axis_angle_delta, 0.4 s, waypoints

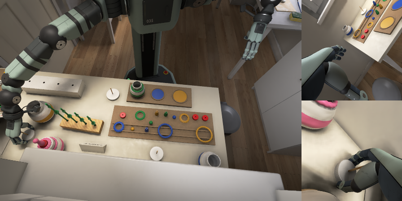R 505 -698 762, 1 -1 -100, 90 -44 1, 47, tips 13 7 104, 20 68 105, 5 67 105, -9 35 48. L 389 349 961, 1 1 -100, -86 50 0, 81, tips 12 30 90, 18 -110 90, 4 -109 92, -11 -106 91. Base. Camera 820 -210 1478, -45 13 -88, 23 97 2

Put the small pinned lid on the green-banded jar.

right position: -0.3 0.0 2.2; rotation: 0.04 0.07 1.00 1.0; gripper: 3.2; thumb: 0.1 1.8 -0.2; index: -0.1 -1.0 -0.1; middle: 0.0 -0.8 -0.2; ring: 0.0 0.1 -0.1
left position: 0.1 -2.3 -0.7; rotation: -0.83 0.42 0.37 2.1; thumb: 0.1 -0.6 0.5; index: 0.0 0.7 0.6; middle: 0.0 0.7 0.5; ring: 0.1 0.5 0.4
base: 0.0 0.0 0.0
